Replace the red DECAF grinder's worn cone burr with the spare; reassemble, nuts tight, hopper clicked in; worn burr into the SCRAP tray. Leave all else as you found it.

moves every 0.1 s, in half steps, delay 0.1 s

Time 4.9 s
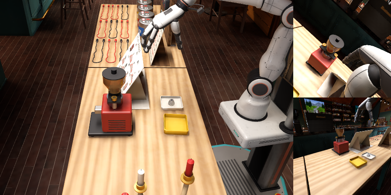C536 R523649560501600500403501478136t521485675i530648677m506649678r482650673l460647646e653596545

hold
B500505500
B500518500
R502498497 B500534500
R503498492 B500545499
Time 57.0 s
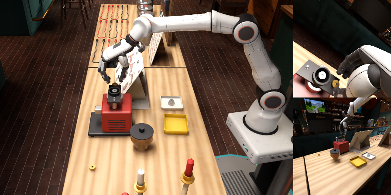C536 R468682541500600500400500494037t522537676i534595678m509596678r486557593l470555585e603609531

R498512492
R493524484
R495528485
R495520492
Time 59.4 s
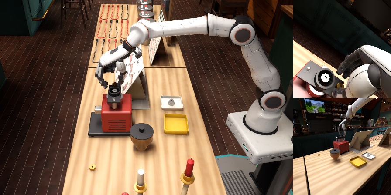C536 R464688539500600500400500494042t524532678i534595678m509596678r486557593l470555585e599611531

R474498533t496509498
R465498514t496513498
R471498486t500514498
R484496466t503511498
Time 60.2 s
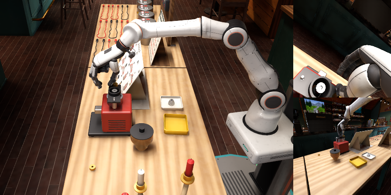C536 R458687537500600500400500494027t521547675i534595678m509596678r486557593l470555585e593615531

R525472506t501493502
R572492510t498495501
R563512509
R525530506t498498500
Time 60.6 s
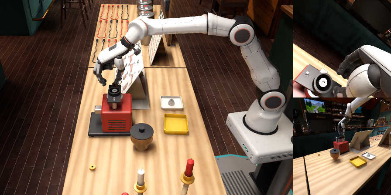C536 R465683538499600500400499494036t522539677i534595678m509596678r486557593l470555585e599611530

R494528506
R485510509
R485496524
R485498538t498505499
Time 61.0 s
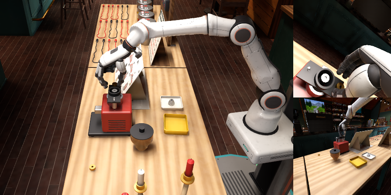C536 R464688539500600500400500495042t524532678i534595678m509596678r486557593l470555585e599611531

R474498533t496509499
R467498515t496513498
R471498486t499514498
R484496466t503512498
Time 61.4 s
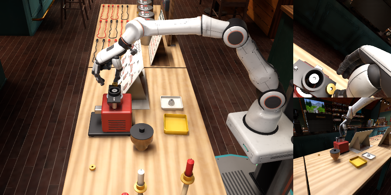C536 R459688545501600500400501494040t517535677i534595678m509596678r486557593l470555585e594615533

R499496457t506508499
R511494457t509503500
R499480471t508496502
R486468491t506492502
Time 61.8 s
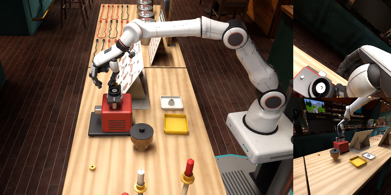C536 R458687537500600500400500494027t521547675i534595678m509596678r486557593l470555585e593615531

R523474505t501493502
R572492510t498494501
R563510509
R525528506
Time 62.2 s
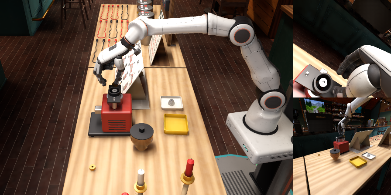C536 R465683538499600500400499494036t523539677i534595678m509596678r486557593l470555585e599611530

R494528506
R486508510
R485496524
R484498537
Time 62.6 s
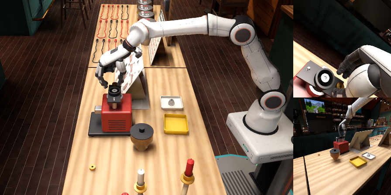C536 R464687539500600500400500494042t524533678i534595678m509596678r486557593l470555585e599611531

R475498532t495508498
R467498515t495513498
R470498488t499515498
R481496467t503513498
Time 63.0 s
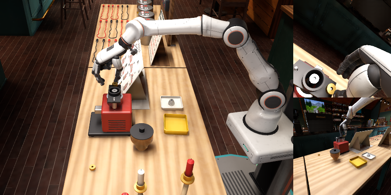C536 R459688544501600500400501494040t517534677i534595678m509596678r486557593l470555585e594615533

R499496457
R511494457t508503500
R498482473t508496501
R479468492t506493502
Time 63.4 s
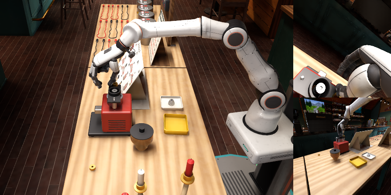C536 R458687537500600500400500494027t520547675i534595678m509596678r486557593l470555585e593615531

R481474500t501493501
Rt498494501
hold
hold
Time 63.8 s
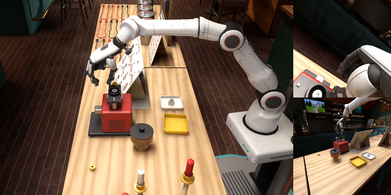C536 R455683536500600500400500494035t522539676i534595678m509596678r486557593l470555585e590618531

R546496505
R583500510
R567510509
R523528505
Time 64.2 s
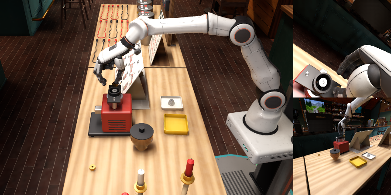C536 R465683538499600500400499494036t521538676i534595678m509596678r486557593l470555585e599611530

R494528506
R486510510
R487496525
R484496537
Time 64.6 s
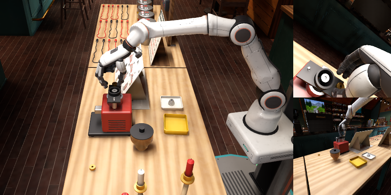C536 R464687539500600500400500495042t524533677i534595678m509596678r486557593l470555585e599611531

R474498533t495508499
R467498515t495513499
R470498488t499514498
R484496466t503512499
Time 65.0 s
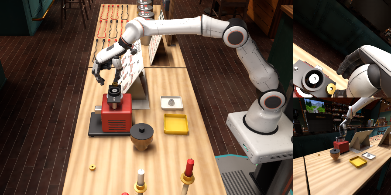C536 R459688544501600500400501494040t517535677i534595678m509596678r486557593l470555585e594615533

R501496458t506508499
R511494457t509503500
R498482470t509496501
R486470491t506492502
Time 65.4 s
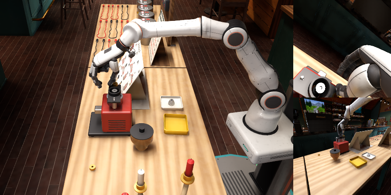C536 R458687537500600500400500494027t521548675i534595678m509596678r486557593l470555585e593615531

R525474506t501493501
R572492510t498494501
R563510509
R523526505
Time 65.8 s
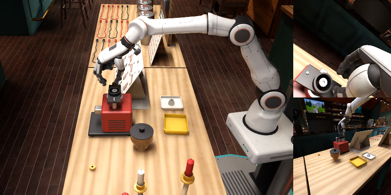C536 R465683538499600500400499494035t523539677i534595678m509596678r486557593l470555585e599611530

R494526506
R486508510
R487496525
R484498537t497504499
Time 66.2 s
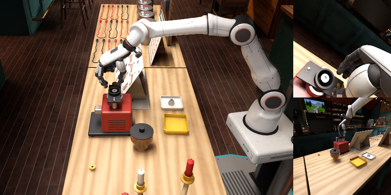C536 R464687539500600500400500495042t525533678i534595678m509596678r486557593l470555585e599611531

R475498532t495508499
R467500515t495513498
R470498488t499514498
R481496467t503512498
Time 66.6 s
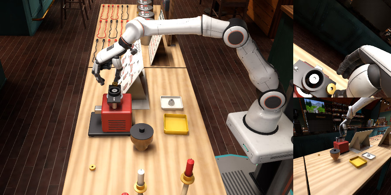C536 R459688544501600500400501494040t517534677i534595678m509596678r486557593l470555585e594615533

R499494457t506509499
R511494457t509504500
R499482471t509496501
R486472491t506493502
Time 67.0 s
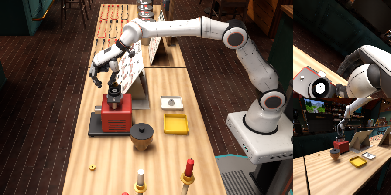C536 R458686537500600500400500494027t521548675i534595678m509596678r486557593l470555585e593615531

R525476506t501493501
R572494510t498494501
R563508509
R523524505
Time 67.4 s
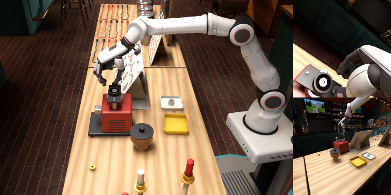C536 R465683538499600500400499494035t523539676i534595678m509596678r486557593l470555585e599611530

R494526506
R486510510
R487496525t499501500
R484498537
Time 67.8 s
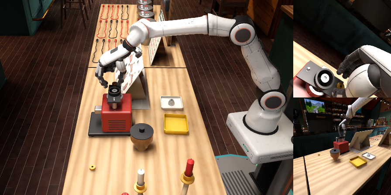C536 R464687539500600500400500495042t525533677i534595678m509596678r486557593l470555585e599611531

R475498532t495508499
R467498515t495513498
R470498488t499515498
R481498467t502513498
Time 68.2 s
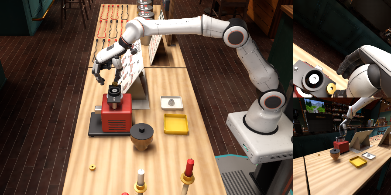C536 R459687544501600500400501494039t517536677i534595678m509596678r486557593l470555585e594615533

R500496460t503505499
R511494460t506500500
R499482476t506494502
R486470496t504492502
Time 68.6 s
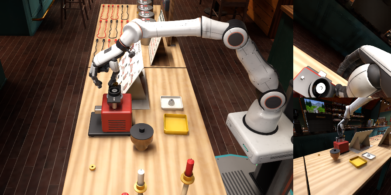C536 R458687537500600500400500494029t521546675i534595678m509596678r486557593l470555585e593615531

R523470517t501494501
R569486529t499496501
R566498523
R535514508t499499500
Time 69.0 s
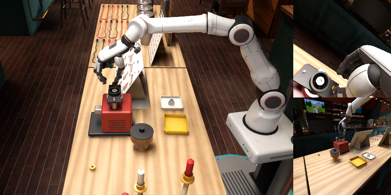C536 R465682541499600500400499494036t522538677i534595678m509596678r486557593l470555585e599611531

R513524499
R504520500
R503510499
hold
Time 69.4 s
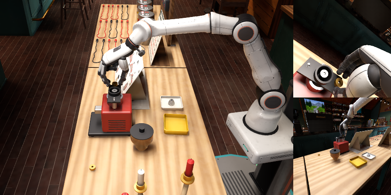C536 R468687541500600500400500494036t522538677i534595678m509596678r486557593l470555585e602609531

hold
hold
Rt500505500i500494500m500494500
hold
Ri500494500m500494500
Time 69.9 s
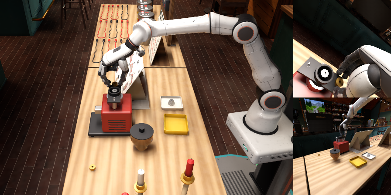C536 R468687541500600500400500494031t522540677i534593678m509593678r486557593l470555585e602609531

Rt499504500i500494500m500494500
Rt499499500i500494500m500494500
R502498501i500494500m500494500
Ri500493500m500494500
